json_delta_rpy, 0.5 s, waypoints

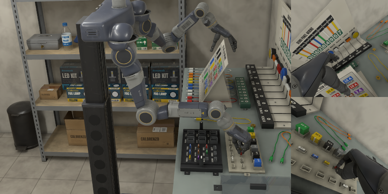R 578 -210 24, 0 0 -100, 100 -6 0, 0, tips 15 41 123, 17 55 125, 7 44 66, -9 40 59, -21 40 53. L 510 302 322, 0 0 -100, -100 0 0, 96, tips 15 12 123, 21 -106 124, 4 -106 125, -13 -107 122, -28 -104 102. Base. Camera 406 -1758 1035, -14 89 -43, 99 13 -5

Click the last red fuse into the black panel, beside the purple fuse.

{"right": {"position": {"x": -20.5, "y": -8.2, "z": 37.2}, "thumb": {"thumb_x": 2.1, "thumb_y": 20.0, "thumb_z": -9.0}, "index": {"index_x": 3.2, "index_y": -19.9, "index_z": -9.4}, "middle": {"middle_x": 0.0, "middle_y": 1.0, "middle_z": -3.4}, "ring": {"ring_x": -1.0, "ring_y": 1.7, "ring_z": -2.5}, "little": {"little_x": 0.4, "little_y": 0.0, "little_z": -0.3}}, "left": {"position": {"x": -0.1, "y": 0.6, "z": -0.1}}, "base": {"forward": 0.2, "left": 0.1, "turn_left": 0.0}}
